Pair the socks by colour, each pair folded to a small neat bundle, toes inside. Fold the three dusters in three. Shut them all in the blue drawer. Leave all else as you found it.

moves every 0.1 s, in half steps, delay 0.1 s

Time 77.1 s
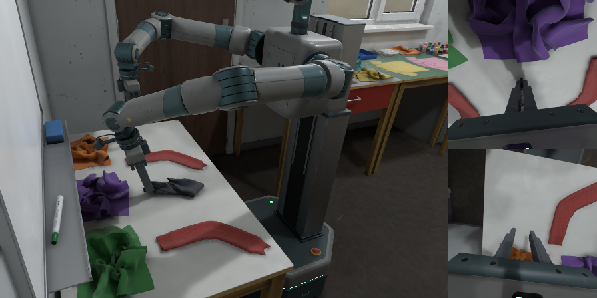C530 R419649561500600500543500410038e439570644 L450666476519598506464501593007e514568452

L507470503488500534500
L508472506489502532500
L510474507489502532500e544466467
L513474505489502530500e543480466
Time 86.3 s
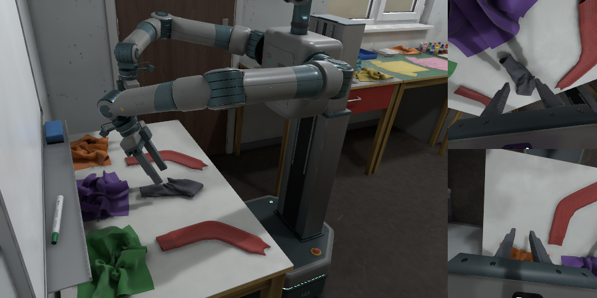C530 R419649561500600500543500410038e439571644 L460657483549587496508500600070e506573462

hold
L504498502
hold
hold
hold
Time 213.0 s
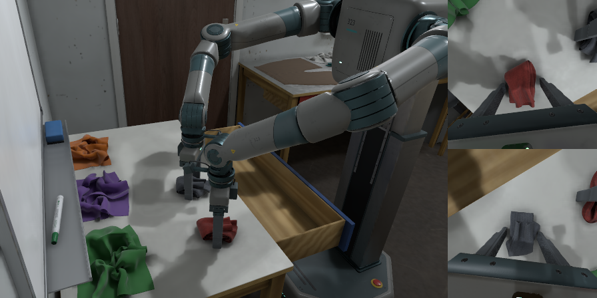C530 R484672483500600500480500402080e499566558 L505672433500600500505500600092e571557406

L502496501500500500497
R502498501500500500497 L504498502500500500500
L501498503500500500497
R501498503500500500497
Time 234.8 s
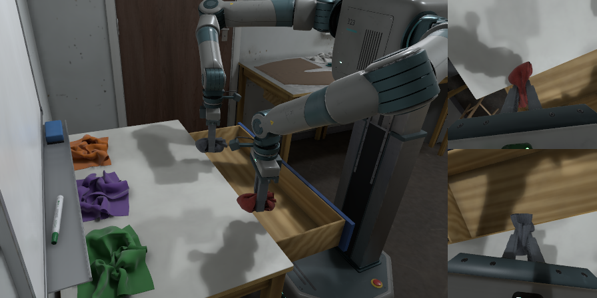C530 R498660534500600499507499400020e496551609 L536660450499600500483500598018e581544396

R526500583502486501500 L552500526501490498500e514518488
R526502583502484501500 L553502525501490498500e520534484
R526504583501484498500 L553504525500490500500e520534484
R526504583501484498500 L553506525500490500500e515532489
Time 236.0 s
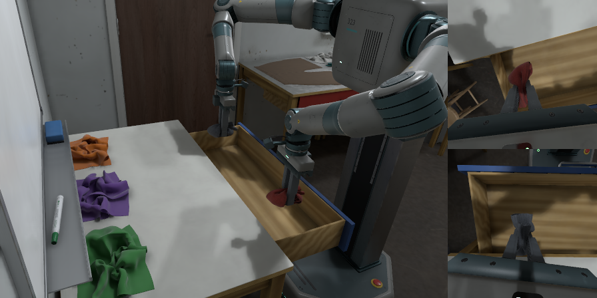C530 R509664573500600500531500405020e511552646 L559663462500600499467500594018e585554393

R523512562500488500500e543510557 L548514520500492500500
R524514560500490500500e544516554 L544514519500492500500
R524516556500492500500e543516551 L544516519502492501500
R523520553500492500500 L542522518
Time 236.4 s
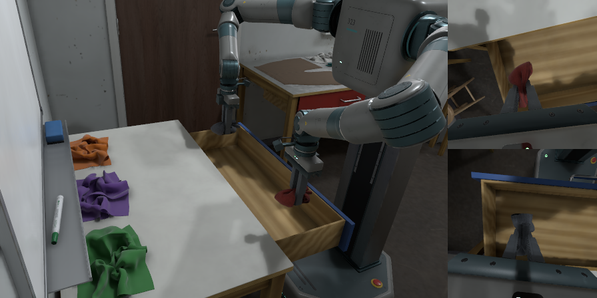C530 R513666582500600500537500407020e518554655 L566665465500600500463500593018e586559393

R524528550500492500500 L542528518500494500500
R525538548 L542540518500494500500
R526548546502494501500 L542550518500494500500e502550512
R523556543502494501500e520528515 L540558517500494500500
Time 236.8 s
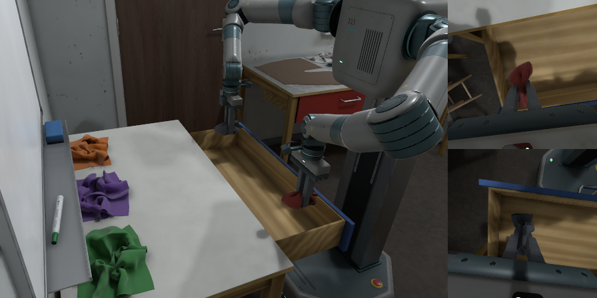C530 R516672590500600500540500408020e523556660 L572671468500600500460500592018e587566394

R522562535e516534509 L537564516500494500500
R518566529500496500500 L529566513
R515568522 L522570509
R509572510 L513572505e527570507
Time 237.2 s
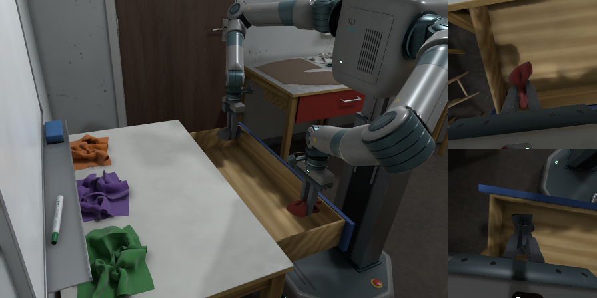C530 R519682596500600500542500409020e525561661 L577682470500600499458501591018e588575396

R505574504 L508576501e534574506
R504570502 L504572500
R503560499 L503562499
R504540500 L502542501
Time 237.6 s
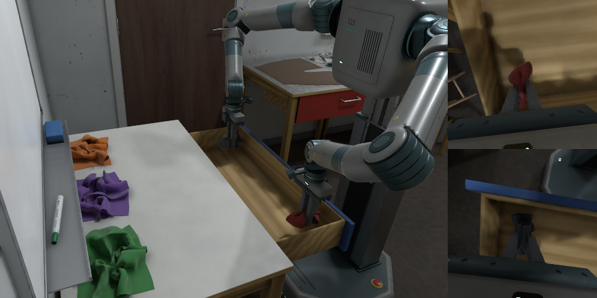C530 R520694596500600500542500409020e523567657 L578694471500600500457500591018e592586398

R503522499
hold
hold
hold
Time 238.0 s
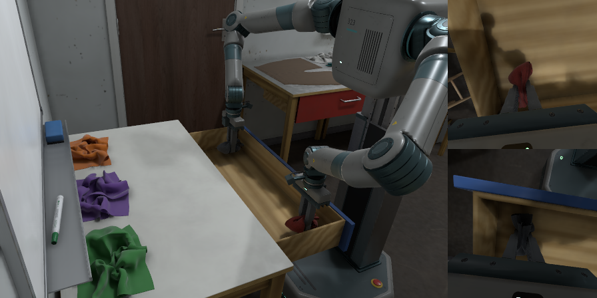C530 R520697596500600500542500409020e522569656 L578696471500600500458500591018e593588398

hold
hold
L502500496
R503496497
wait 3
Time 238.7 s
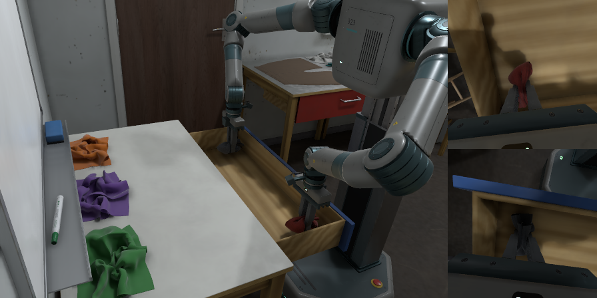C530 R520697596500600500542500409020e522569656 L578697470500600500458500591018e593588398

hold
R502502501 L504502500
R504506502 L507506499
R506510502 L509512499
R507514503 L509516499
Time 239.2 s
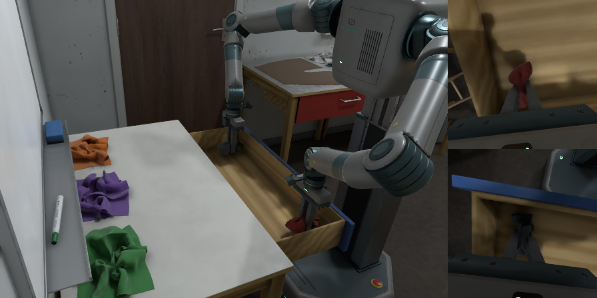C530 R520698596500600500542500409020e522570656 L578698470500600500458500591018e594589398

R509516504 L511518500
R509518504 L511518500
R507514503 L511516500
R506512502 L509512499
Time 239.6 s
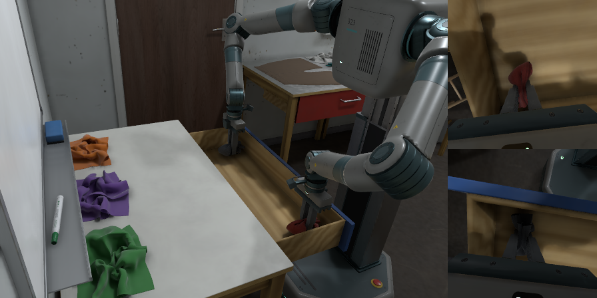C530 R521701597500600500543500410020e522571655 L580701470500600500458500591018e595591399

L507508499
hold
hold
hold
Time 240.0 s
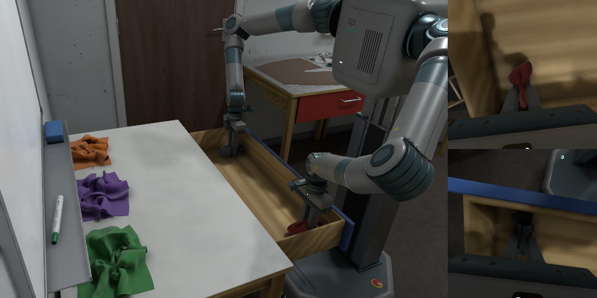C530 R521702597500600500542500409020e522572655 L580702470500600500458500591018e595592399

hold
R503498499500500500520 L501498498500500500521
hold
hold
hold
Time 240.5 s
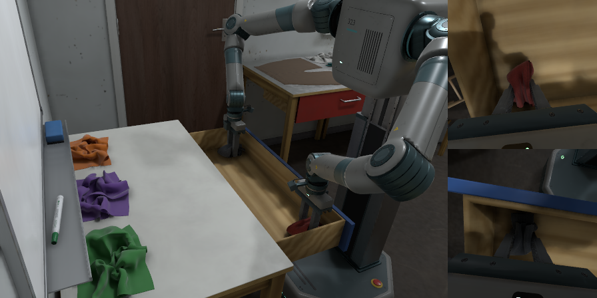C530 R521702597500600500542500409040e522572655 L580702470500600500458500591039e595592399

R503496499500500500519 L502498501500500500520
hold
hold
hold
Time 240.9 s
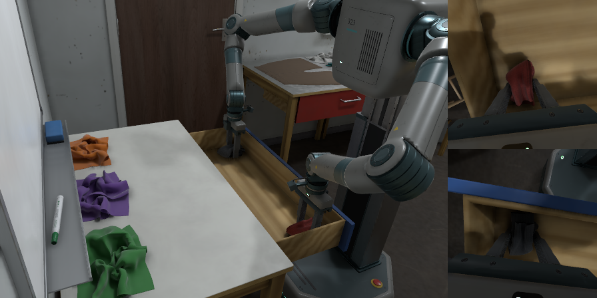C530 R521701597500600500542500409059e522572655 L580701470500600500458500591059e595592399

hold
hold
R502498501500500500520 L503498499502500501519
R502496501
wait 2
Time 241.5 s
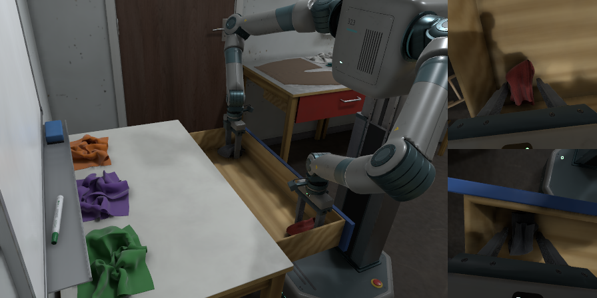C530 R521701597500600500542500409079e523572655 L580701470500600500458500591078e596591398

R503498499499500502519 L500498500500500500520
hold
hold
L503498499
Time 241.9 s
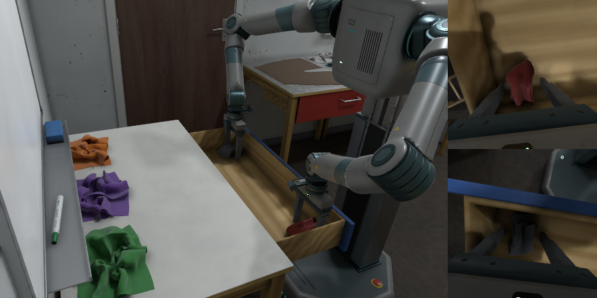C530 R522701597500600499542499409098e523572656 L580701470500600500458500591098e596591399

R501490498 L503492499
R501478498 L503480499e493486497
R501460498e499474508 L503460499e491474492
R502440501 L503440499e490464487
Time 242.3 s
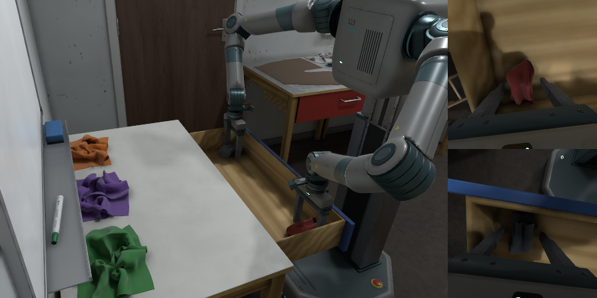C530 R521699597500600499543500409098e523570656 L580699470500600500458500591098e595590398

R503424499 L503424499e491456485
R504416502 L503416499e492452483
R500414496 L499414497e489448485
R491414490 L490416493e488442482
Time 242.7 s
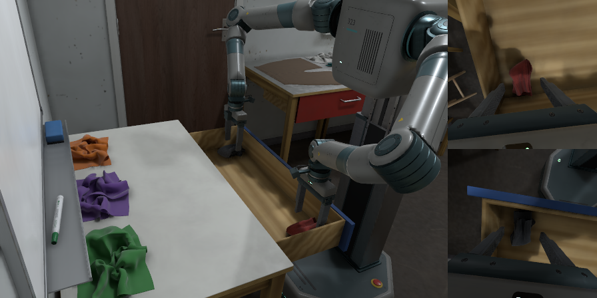C530 R521687597500600499542499409098e525563661 L580686470500600500458500591098e594582395

R481416479503500499492 L477418488500500500492e485436485
R470418468 L464420482
R468424462 L459426478
R468436462500500500500 L461436479
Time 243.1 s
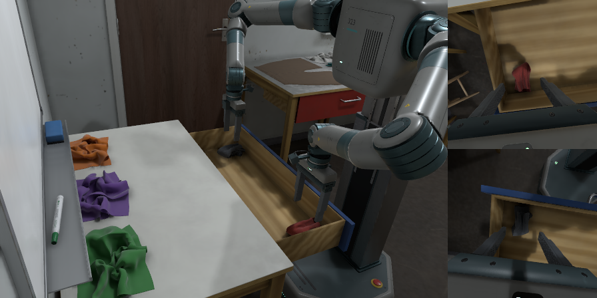C530 R517674593500600500542500409090e525558662 L575674468500600500457500590098e592572392

R477452473 L472454484
R487472484 L484472491
R495486491
hold
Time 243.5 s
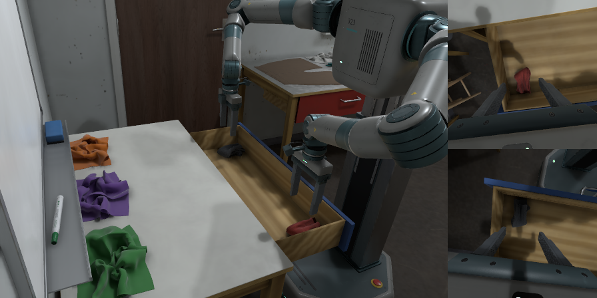C530 R514668590500600500542500409090e524556661 L571668466500600500458500591090e592567391

hold
hold
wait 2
L502498501 B503503500
B512510501
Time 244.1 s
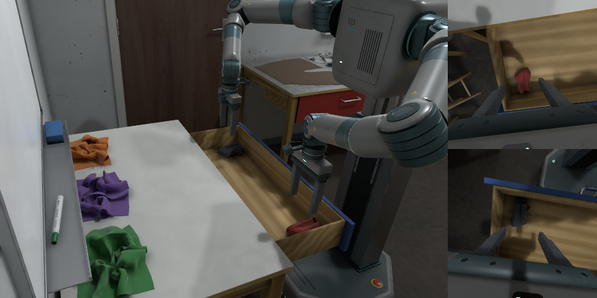C530 R514668589500600500542500409090e524556661 L571668466500600500457500591090e591567390

B524520502
B535529503
L498504490 B541535504
B541535504
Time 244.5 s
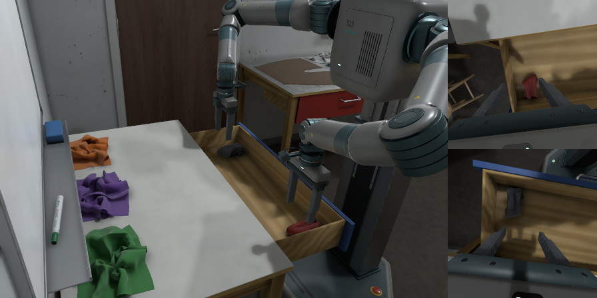C530 R506668572500600500543500410090e515556644 L564668449500600500457500590090e586567374

B535530503
B525521502
B512510501
R505498509
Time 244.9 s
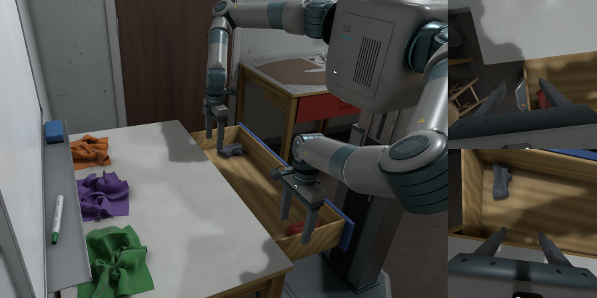C530 R500668557500600500544500410090e509556630 L558668435500600501456499590090e580567361

hold
hold
hold
hold
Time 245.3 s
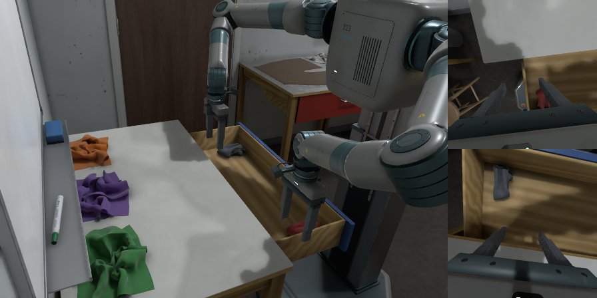C530 R500668559500600500544500410090e509556630 L559668436500600500456500590090e580567361

hold
hold
hold
hold
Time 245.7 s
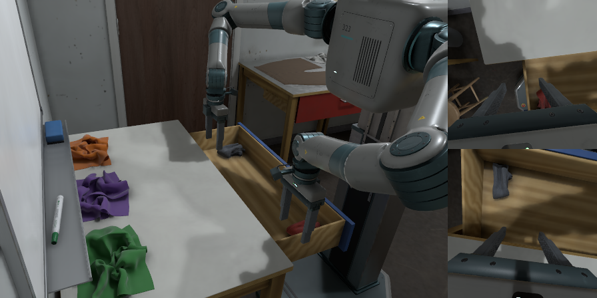C530 R500668558500600500544500410090e509556630 L559668436500600500456500590090e580567361

hold
hold
R496492481499500502494 L490492493499500502494
R488484462498498504488 L475486487498500504488
R477476439498498505500 L458476477498500505500
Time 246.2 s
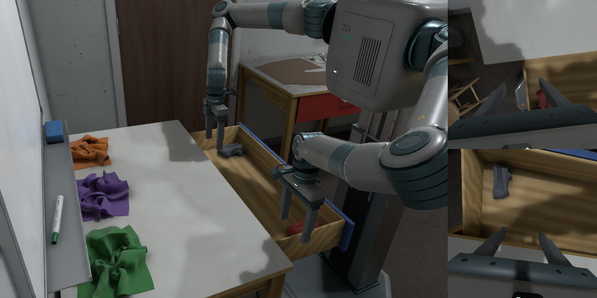C530 R499668557500600500544500410078e508556629 L558667436500600500456500590078e580566361

R470470421497498507494 L445472471497500507493
R463464405496498509500 L432466465496500509500
R459462396496498509494 L427464463495502511495e493458497
R457462389495496511500 L422464459495502511500e493456497
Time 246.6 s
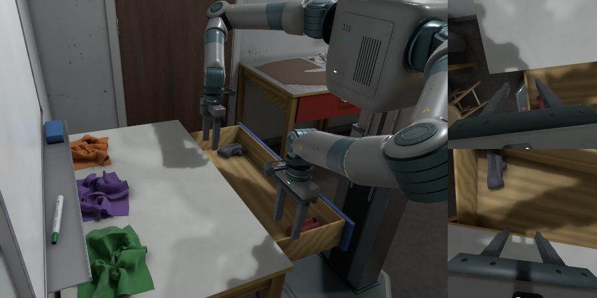C530 R494663545496600498545500411066e500556620 L549663431496600498456500590066e580561360

R456464386495496511494 L418464457495502511494e492458499
R456468386495496511500 L419470460495500511500e491464500
R458474387493496510497 L421476461495500511496
R461482391493496510500 L424482464495502511500
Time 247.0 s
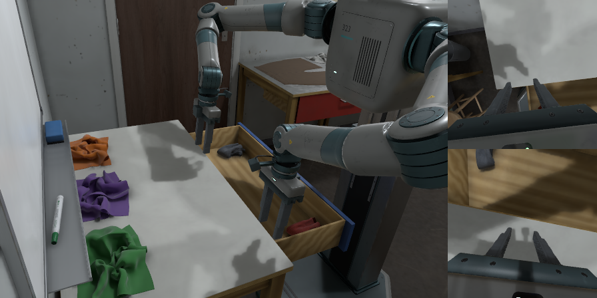C530 R487658527490599495547500412057e492556606 L536658425490599496457500590056e578555360

R464488394493496510497e460506412 L428486466495502511497
R465490397494496513500e463504411 L430490466494502513500
R466490395494496513497 L431492467494502513497
R467492393492496512500 L432492465494504513500
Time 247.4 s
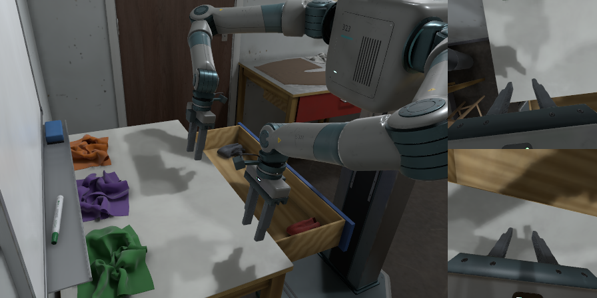C530 R481656510485599492549500413051e486557592 L524656419485599493458500591050e577553360

R468492390492496512497 L432492465494504513497
R468494390492496512500 L431494467494504513500e488494508
R468494390492496512496 L430494466494504513497
R468494390492496512500 L430494466494506513500
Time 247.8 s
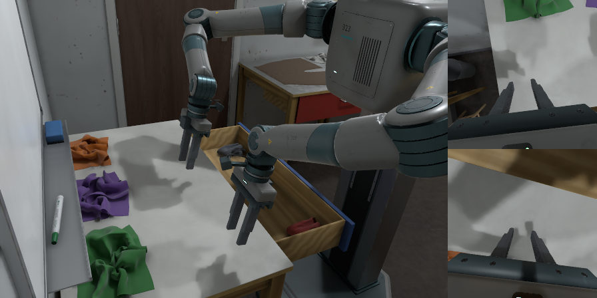C530 R475656493479597488551500414044e482559578 L513656414478597491460500592044e576552361

R468492390492496512497 L431494467494506513496
R469494392492496512500 L433494468493506515500
R468494394492494512497 L433494468495506515497
R468494396492494512500 L433494468496506514500e487500510
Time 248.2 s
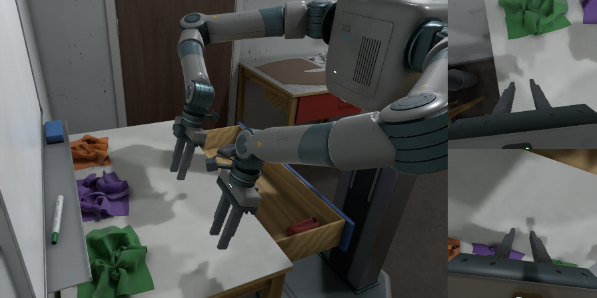C530 R470655475474595484552500415038e480561564 L502655408471595488463500593037e574552362

R466494399492494514497e500508417 L433494468496506514497
R464494403492496512500 L434496471494504513500
R464496409492496512497 L434496471494504513497
R462496413493496510500 L436496472495504511500
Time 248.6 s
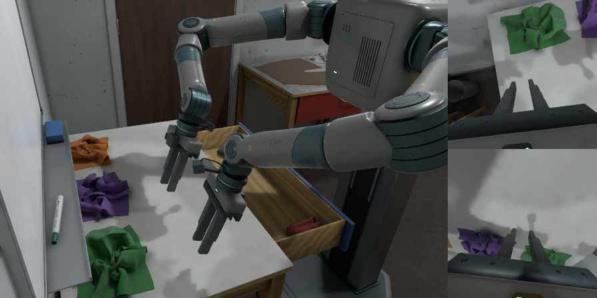C530 R464655459469593480555500416032e480562551 L491655403465593487465500594031e572552364

R460496419491494509496 L436496472497504512497
R457496424491494509500 L439496471498504510500
R456498432493496510500 L441498471498504510500
R451506437494496508500 L439506471496504509500e478514521
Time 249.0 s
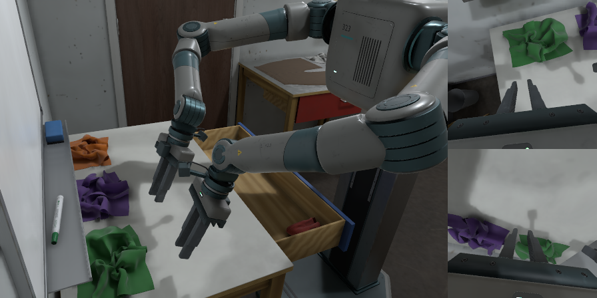C530 R458654446465590476557500418028e482563542 L480655398459590486468500595028e570554366

R448518440494496508500 L438518472496504509500e473520525
R446534445495496506500 L435536473496502509500
R447548448495494506500 L437548474497502507500
R451548457495496506500 L446550478497502507500
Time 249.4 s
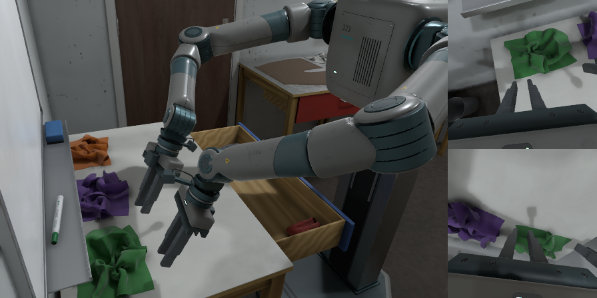C530 R449658436462588473559500419028e484568533 L470658393455588486469500595028e566558370

R460542467495496506500 L455542482
R476528480 L474526490
hold
R496504498
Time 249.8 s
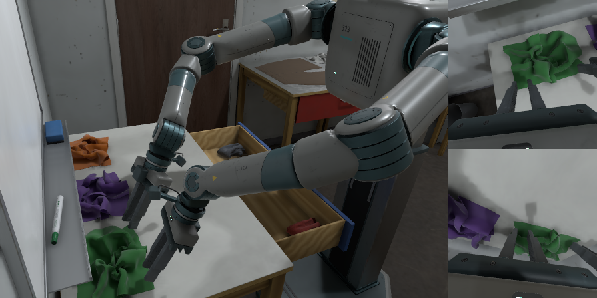C530 R443665431461587470561500420028e487572528 L463665390453587485470500595028e564563373

hold
L502498501
hold
hold
hold
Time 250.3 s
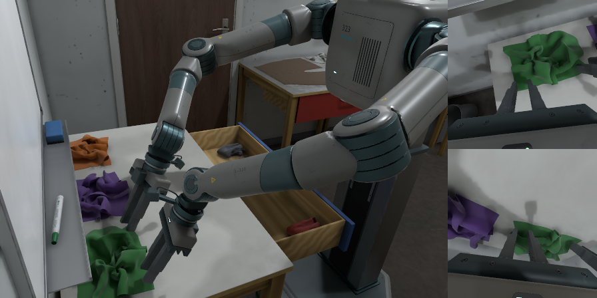C530 R443665431460587470561500420028e487572528 L463665390453587485470500595028e564563373

hold
R503498503 L503498503
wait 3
R501502503 L501502503
R500506504 L500506500
R500512504 L498512499
R498516504 L497516497
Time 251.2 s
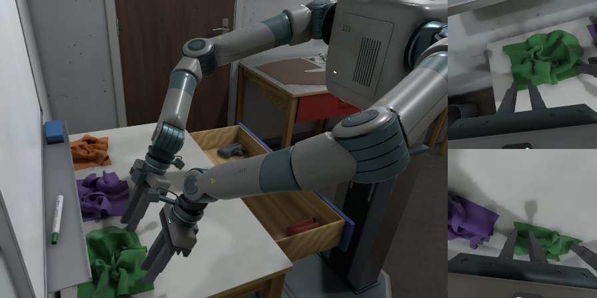C530 R442666431460587470561500420028e487573528 L463666390453587485470500595028e563564374

R498518504 L496518498
R498518505 L496520498
R500516504 L496516498
R500512504 L499512497
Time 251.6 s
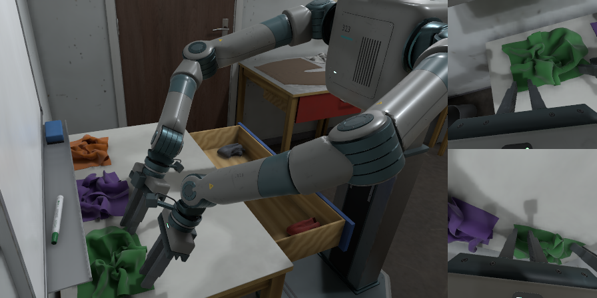C530 R442670431460587470560500420028e488575527 L462670390453587485470500595028e563567375

hold
R501504503
hold
R501504503501500498494 L502504501500500500493
